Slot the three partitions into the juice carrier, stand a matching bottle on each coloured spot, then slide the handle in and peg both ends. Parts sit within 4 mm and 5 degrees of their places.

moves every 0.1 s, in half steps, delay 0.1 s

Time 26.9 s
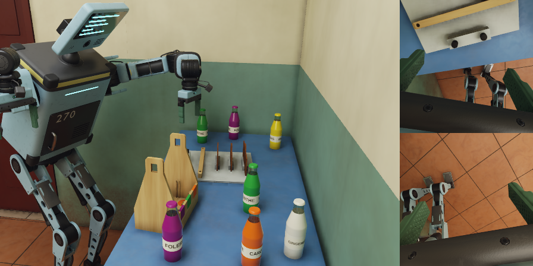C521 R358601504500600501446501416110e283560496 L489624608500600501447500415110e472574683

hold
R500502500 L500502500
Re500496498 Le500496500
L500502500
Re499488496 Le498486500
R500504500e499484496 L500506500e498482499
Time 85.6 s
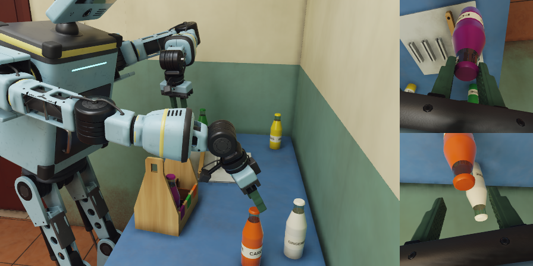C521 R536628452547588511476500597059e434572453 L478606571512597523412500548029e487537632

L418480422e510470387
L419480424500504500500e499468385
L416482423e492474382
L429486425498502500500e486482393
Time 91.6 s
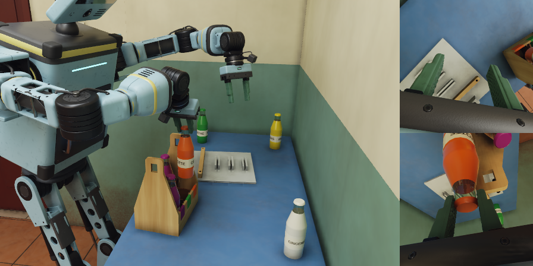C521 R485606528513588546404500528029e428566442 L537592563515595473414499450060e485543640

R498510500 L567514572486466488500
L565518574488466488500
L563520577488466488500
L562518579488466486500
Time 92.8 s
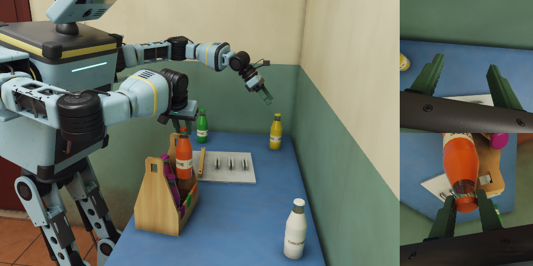C521 R484608529513588546404500528029e428567443 L577607616564575482473500404060e474555661

L553536597497466482500e505518495
L551542597499468482500e509522490
L549544597501468482500e513524484
L546544596501468484500e520526474
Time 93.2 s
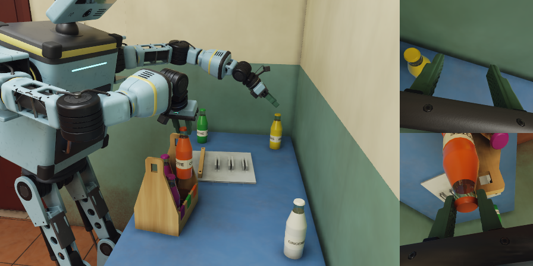C521 R484608529513588546404500528029e428567443 L588615638576566498498500400060e474559660

L544546592501470484500
L539550589502472486500
L527544566502480489500
L514534536503488493500
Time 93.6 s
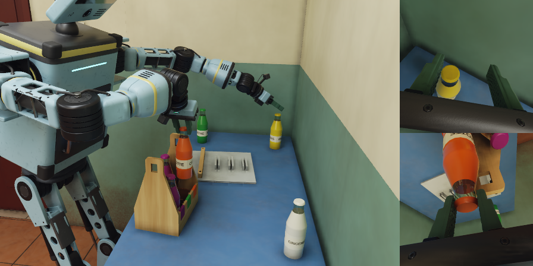C521 R484608529513588546404500528029e428566443 L597625657581557515519500402060e479567653

L507518515501492496500
hold
hold
R500498500
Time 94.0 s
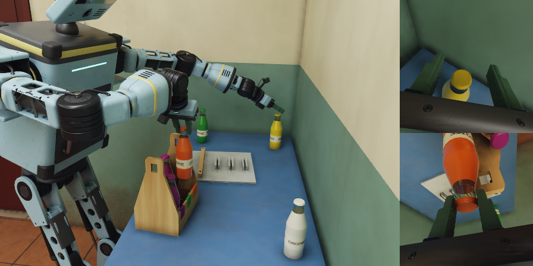C521 R484608529513588546404500528029e428566443 L598628661582554520523500403060e481571649

L500502498
R500506500502498500500 L500516500
R500516500502498502500 L500534500
R500530500 L500542502
R500540500 L500534502
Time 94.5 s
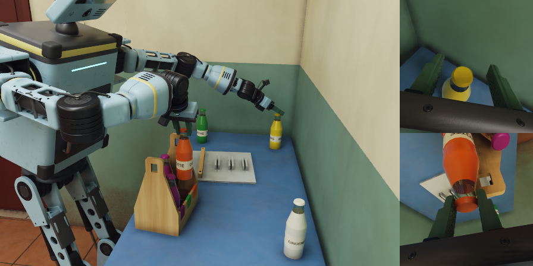C521 R485610529512587547404499527029e428568443 L598632660582555520523501403060e482573648

R498550500 L500520500
R498554500
R500560498
R500564498
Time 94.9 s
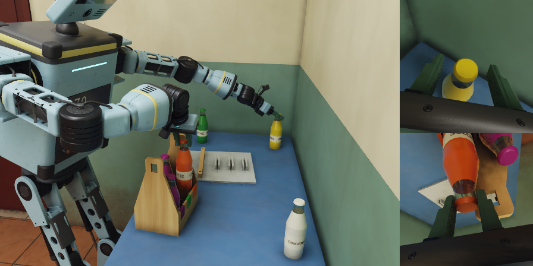C521 R484621529512587547404499527029e427574443 L598637660582554519523500403060e483576645

R500554500
R498540500
R500524500
R500518500
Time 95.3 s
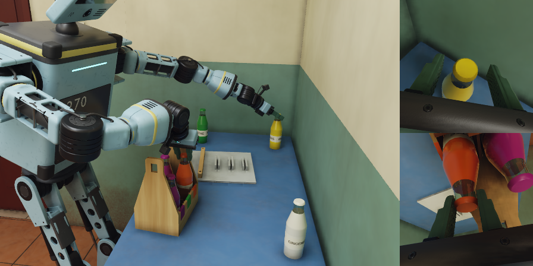C521 R485633529512587547404499527029e426580444 L598637660582554520523500403060e483576645

R498508500
hold
hold
R500502500498500502531 L500500500500502500460
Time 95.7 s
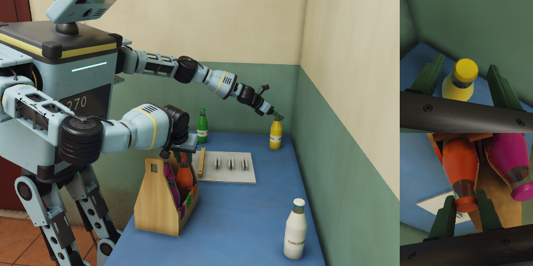C521 R485635529512587547404499527029e426582445 L598637661582554520523500403060e483576645

L500500500500502500460
L500500500500500500460
R500500498500500500500 L500500500500500500461
R500500498
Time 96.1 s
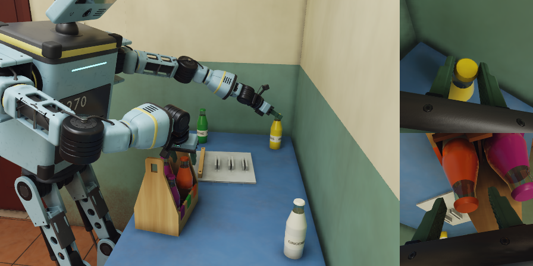C521 R485636529512588547404498527060e426582445 L598637661582554519522501403029e483576645

hold
L500498500
R500488500 L500490498
R500470498 L499478496
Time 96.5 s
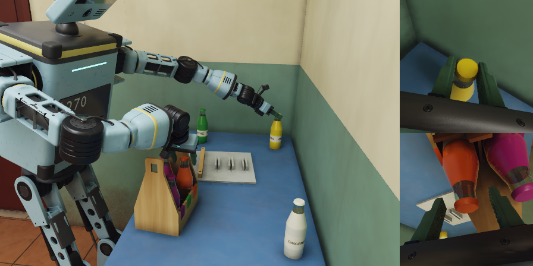C521 R485636529512588547404498527060e426582445 L598637661582554519522500403029e483576645

R496442488e500464486 L494462477
R492422477e494452475 L484454450
R486416452 L475446423e484462537
R480426426498502500500 L471442412e487464529
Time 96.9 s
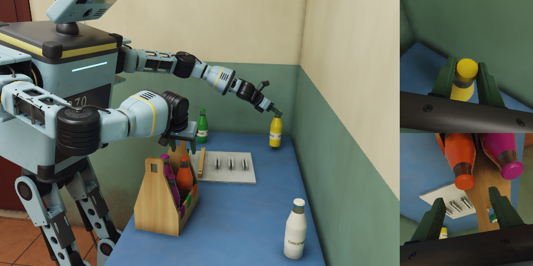C521 R484622525512588547404499527060e426575442 L596630653581555519522501403029e480572650

R473438409494506501500 L468442406500504498500e486472525
R467450402492508503500 L468444404500508498500e491478518
R465466396492508503500 L466448404500510500500e494480511
R464476392490508504500 L465444402500512500500e497480507
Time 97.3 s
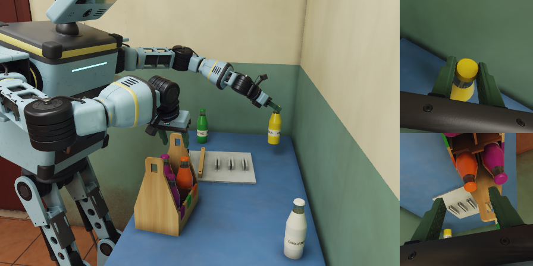C521 R478610505513590542405499532060e416567429 L589619633582555516519501402029e478565656

R462488391490508504500 L464446403500512498500e498482502
R460498391491508506500 L462448403500512498500e500484500
R460508391491508506500 L460448405500514498500e503484495
R458520393491510506500 L458452404498514500500e507486491
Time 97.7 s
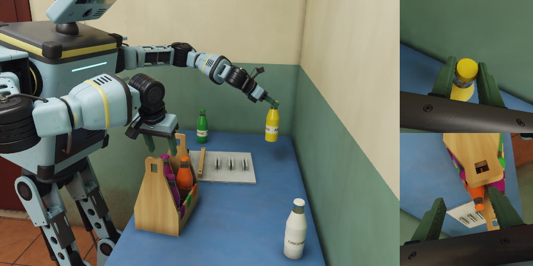C521 R470608482513593535407499537060e401563418 L581607612583555509510501401029e477561656

R460526393490510504500 L457450402498514500500e510484486
R460534395488508504500 L455452402500514500500e513484482
R462538395490508504500 L453452402500516498500e515484479
R467536396492508503500 L452452405500516498500e514484477
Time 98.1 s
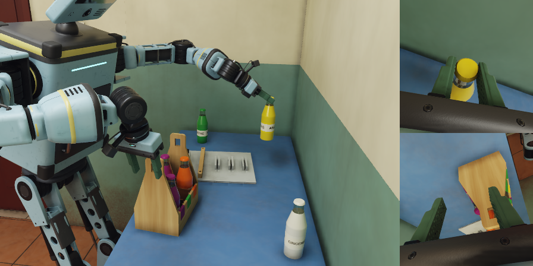C521 R462614458512595527410499544060e386563411 L571598592583555500500501400029e479558653

R470526406492506503500 L450456405500516498500e517484471
R475512421494506503500 L448456407500514498500e519482466
R483506444496504503500 L446460408500514500500e519482466
R488500465 L442460408500516500500e518482463
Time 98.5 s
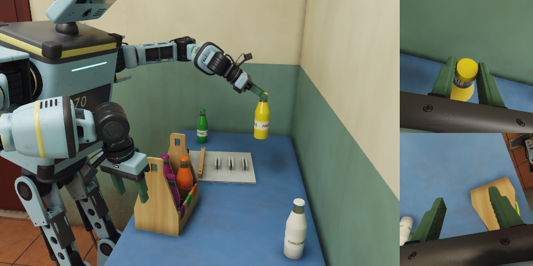C521 R456619439512597523412499548060e374564408 L560589571583555491489501401029e483554648

R495498483 L440462409498516498500e518482461
R497498494 L439464411498514498500e519480456
L435472412500514500500e518482452
L431468412500516498500e516480451
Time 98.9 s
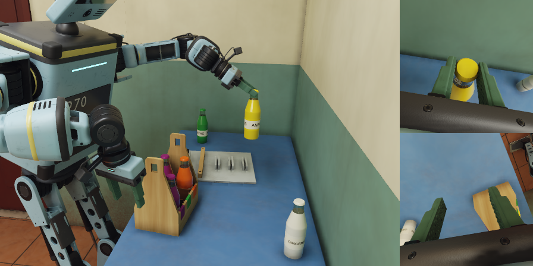C521 R455619436511597522412499548060e372564408 L547581552581555482478500402029e487550639

L425472415500516498500e515482445
L423482417500514500500e515484443
L420482420500514500500e513482441
L416486423500514498500e510482440
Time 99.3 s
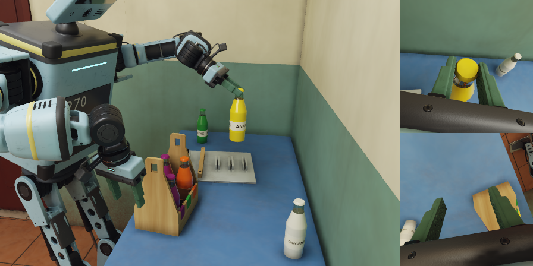C521 R455618436511597522412499548060e372564408 L531576533579555473467500406029e490547627

L411500430500514500500e510490438
L408502434498514500500e506490436
L403512443500512500500e505496434
L400518450500512498500e503500433
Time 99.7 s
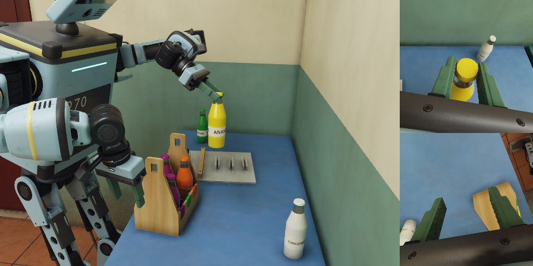C521 R455618436511597522412499548060e372564408 L512576518576555465458500409029e492544613

L400532460500512500500e501510435
L401538468500512500500e497512434
L403548480500510500500e497520436
L405558491500508500500e495528434
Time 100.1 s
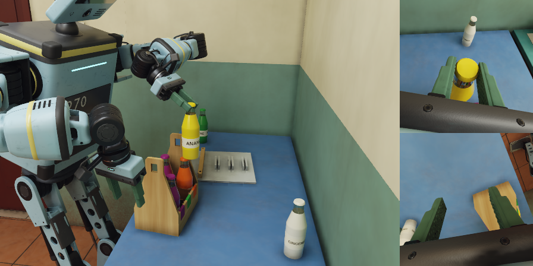C521 R455618436511597522412499548060e372564408 L490584510573555458450501413029e493545599

L411564503e493536434
L418568509e489544435
L432566515e487540443
L444562517e486516450
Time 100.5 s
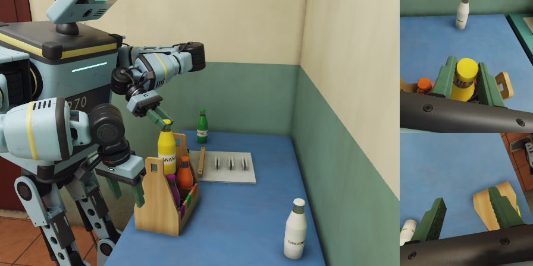C521 R455618436511597522412499548060e372564408 L471598511572555456448501415029e491553584

L468546513e488502465
R500500500 L489528506e493504485
L498514502e497506496
hold
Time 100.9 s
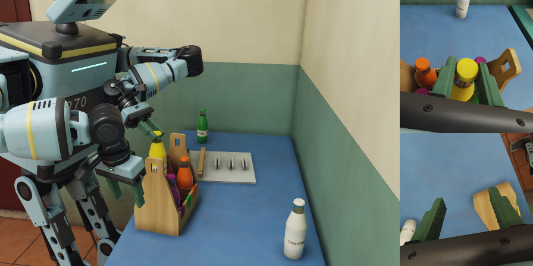C521 R455618436511597522412499548060e372564408 L466607513572555457448501415029e489556577

hold
hold
L500510500498500498500
L500528500
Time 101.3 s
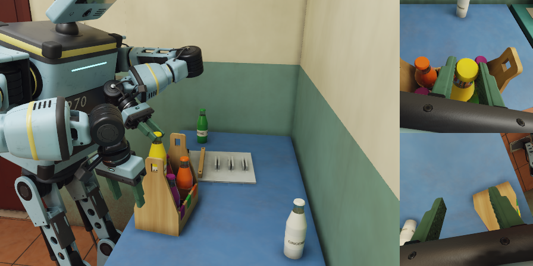C521 R455618436511597522412499548060e372564408 L466608513571555456448500415029e489556577

L498546502
L498556500e496530488
L498568500e494536487
L498574500e492544489
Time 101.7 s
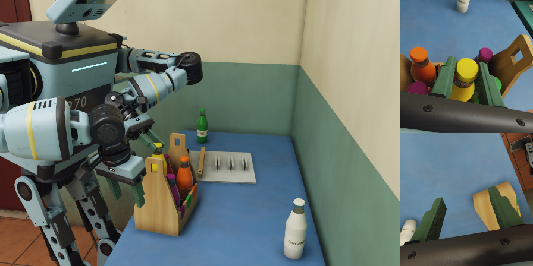C521 R455619436511597522412499548060e372564408 L466619513572554456448500415029e488562575

L498566502e493542493
L498554502e493532493
L498538500
L498522500
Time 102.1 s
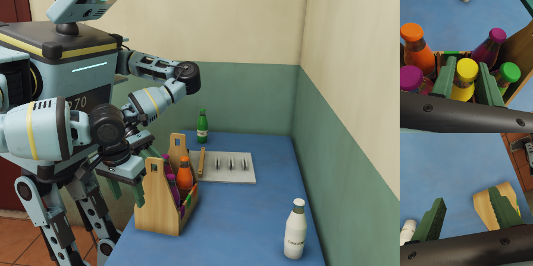C521 R455618436511597522412499548060e372564408 L465633513572554456448500415029e487571573

L500508502
hold
hold
L500502500502500500531
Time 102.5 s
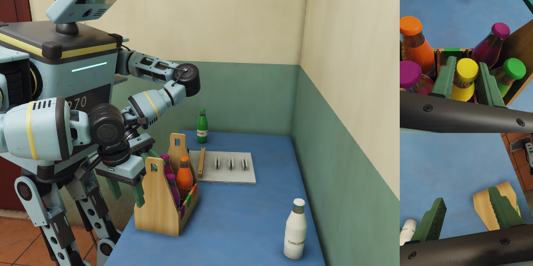C521 R455618436511597522412499548060e372564408 L466635513572554456448500415029e486573573

hold
hold
hold
hold
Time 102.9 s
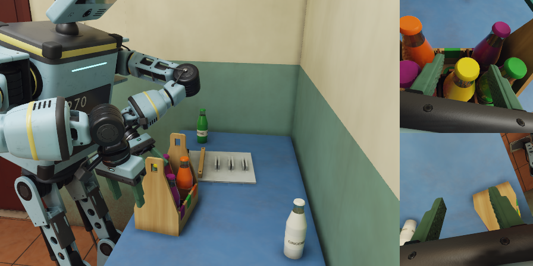C521 R455619436511597522412499548060e372564408 L466635513572554456448501415060e486573573

hold
L500490500
L500476500
L506454501500500502500e510466512
L519432503503500506500e517442530
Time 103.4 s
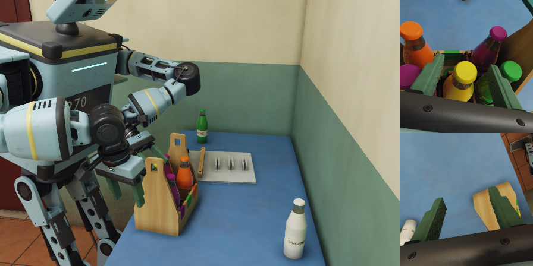C521 R455618436511597522412499548060e372564408 L466632513572554456447501415060e487572574

L540420508505502507500e526424557
L564424518506504511500e527420587
L580434529506504513500e525426613
L584444541508504513500e515436625
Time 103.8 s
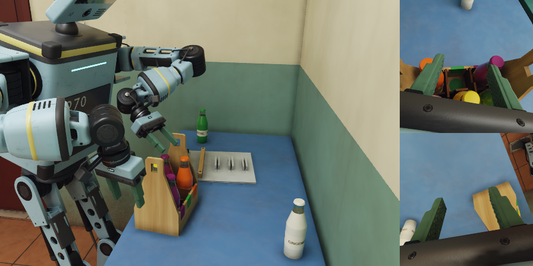C521 R455619436511597522412499548060e372564408 L476615516567561457446500416060e492557585

L582456553508504513500e503448629
R500500500 L580466566508504513500e492460633
L572476579510504512500e482474635
L563484589510504512500e471484632
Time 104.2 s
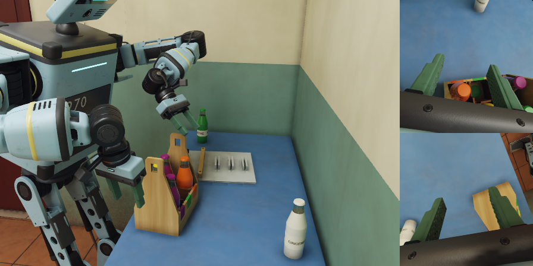C521 R455619436511597522412499548060e372564408 L494607528559570460444500417060e493546614

L551496599511504514500e460492628
L540502605511504514500e452500624
L530506609511506514500e442508617
L523514612512506514500e438518606
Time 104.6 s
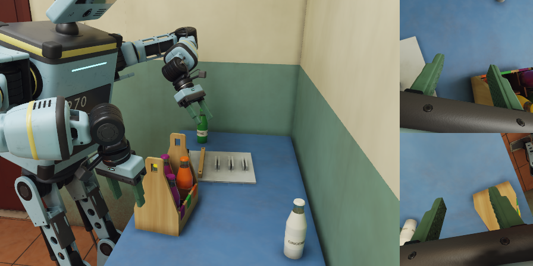C521 R455618436512597522412499548060e372564408 L504606550549579463441500419060e484543642

L517516613512504514500e433524598
L509520614512504514500
L505518615512504514500
L499522616513504516500
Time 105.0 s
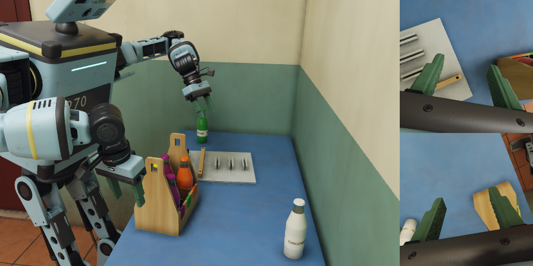C521 R455618436512597522412499548060e372564408 L507609575539586468438499422060e470549664

L497520614512506514500
L494522612512506514500
L493524615514506514500
L490522613514506514500e430542532
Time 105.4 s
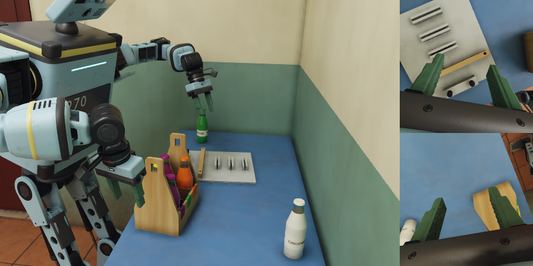C521 R455618436511597522412499548060e372564408 L506614599528593474435499424060e452559678

L490522613514504512500e434542527
L491522615512504512500e439538520
L491520615512504512500e446528515
L491522615514504514500e453522512
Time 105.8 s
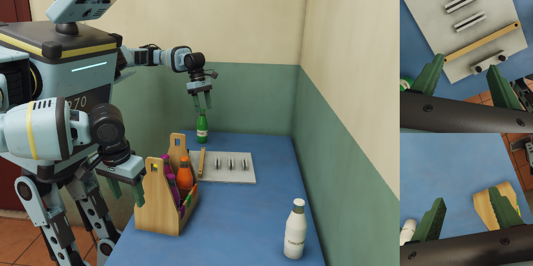C521 R455618436512597522412499548060e372564408 L504619624518597482432499427060e437568685

L493522615514504512500e461516509
L494520612512504512500e468512505
L495520614512504512500e474510504
L499518616514504510500e482504503
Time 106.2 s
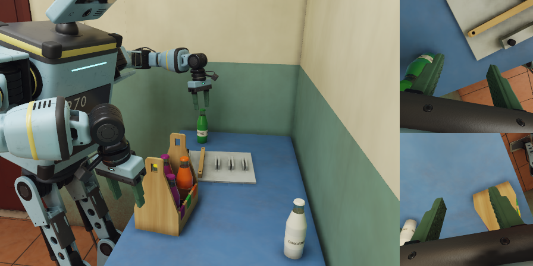C521 R455618436511597522412499548060e372564408 L502623649508599490430498429060e428572687

L503520613514504510500e490498502
L508520608512504508500e502494500
L509520588509504507500e508492501
L509518555507502505500e510492500
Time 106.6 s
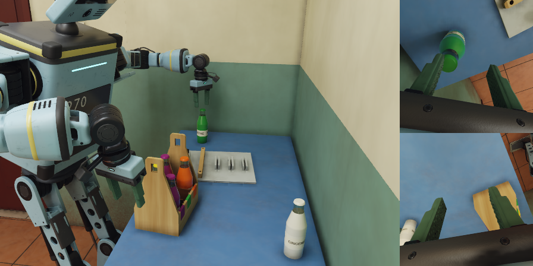C521 R455619436511597522412499548060e372564408 L502628673500600498428499431060e426572687

L508512525e510496498
L504508510
L500502502
hold
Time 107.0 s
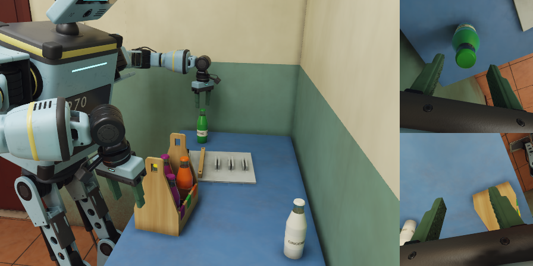C521 R455619436511597522412499548060e372564408 L503630678499600500427499431060e427571687

hold
L500520500
L502538500
L502540500
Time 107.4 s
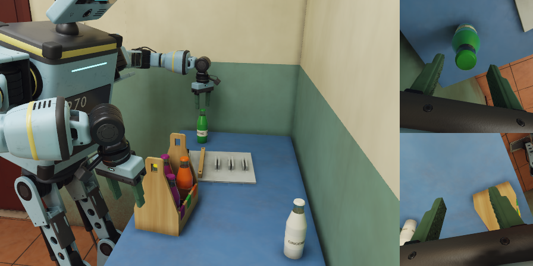C521 R455618436511597522412499548060e372564408 L503633678499600500427499431060e427571687

L502530500
L500516500
hold
hold
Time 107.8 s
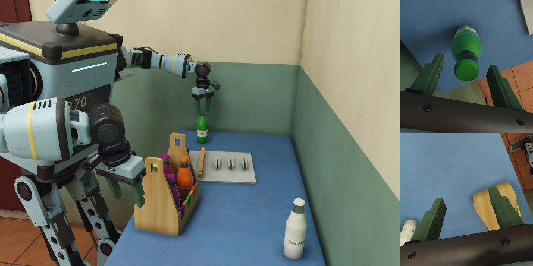C521 R455618436511597522412499548060e372564408 L503638679499600500427499431060e428571687

hold
L500500500500500500460
L500500500500500500460
L500500500500500500460
L500500500500500500461
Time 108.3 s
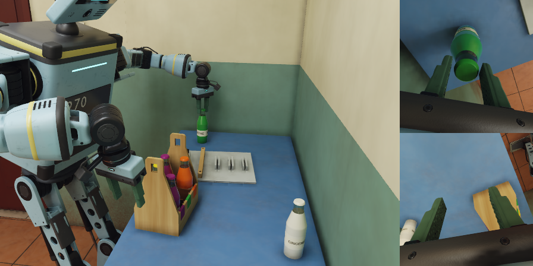C521 R455618436511597522412499548060e372564408 L503638679499600500427499431032e428571687

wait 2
L500494500
L500482500
L502468486
L504462463
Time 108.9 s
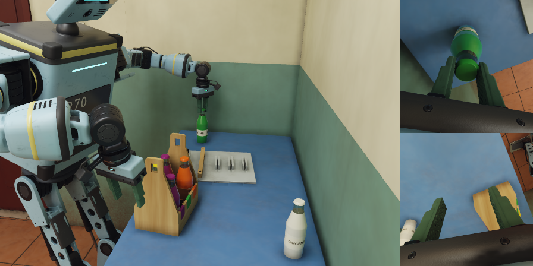C521 R455618436511597522412499548060e372564408 L503637679499600500427499431030e428571687

L506460436e514498498
L508462412e523496494
L512464401e535488492
L513466396e547480488
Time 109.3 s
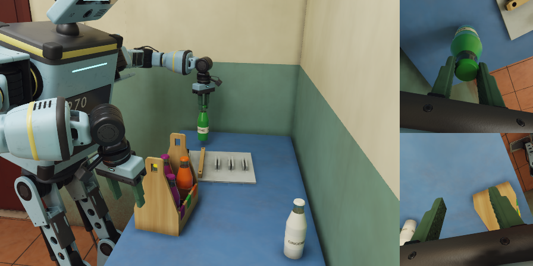C521 R455619436511597522412499548060e372564408 L504629666499600500427499431030e431570686

L513472394e554476485
L515472396
L515472396
L517470396
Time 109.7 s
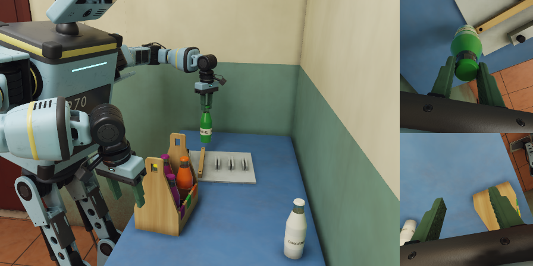C521 R455619436511597522412499548060e372564408 L507623643499600500427499431030e442565683

L517472394
L517474396
L517474398e571458450
L517472396e569456442
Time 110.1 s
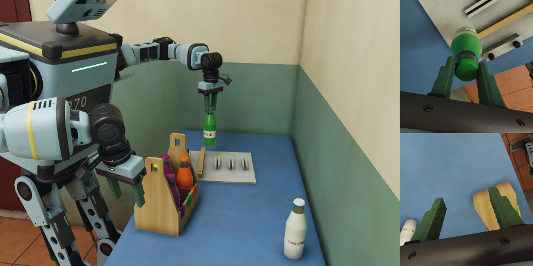C521 R455618436511597522412499548060e372564408 L511618621499600501427500431030e457557675

L517472396e566458436
L515476396e563464431
L513476396e560464423
L511476395
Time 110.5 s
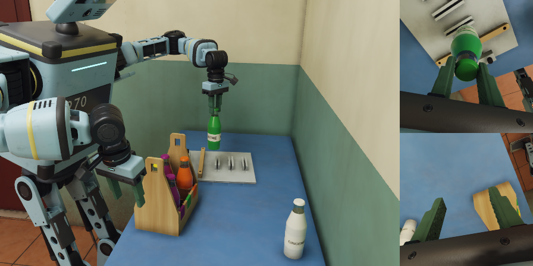C521 R455619436511597522412499548060e372564408 L515613598499600501427500431030e472548661

L509476395
L507478395
L505478394
L501478394e533476407
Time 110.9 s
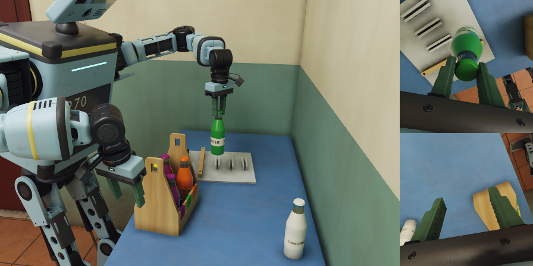C521 R455618436511597522412499548060e372564408 L517609575499600501427500431030e483542643

L495480395e527478406
L491482396e521484409
L484484393e517488406
L477486396e510490411
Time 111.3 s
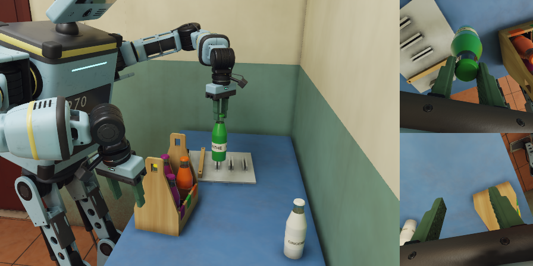C521 R455618436511597522412499548060e372564408 L517605552499600501427500431030e490538623

L469484398e503490410
L461490401e500494413
L452498407e496496417
L441498413e491494422
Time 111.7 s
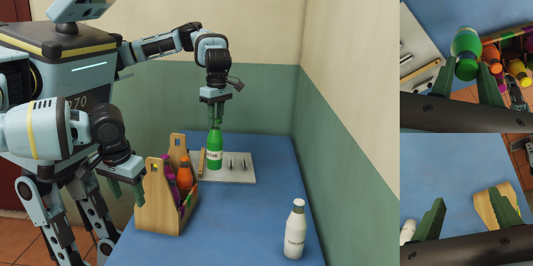C521 R455618436511597522412499548060e372564408 L510603529500600501427500431030e491537603

L428498423e487492433
L416504435e486494441
L410514456e489496457
L407516477e491492473
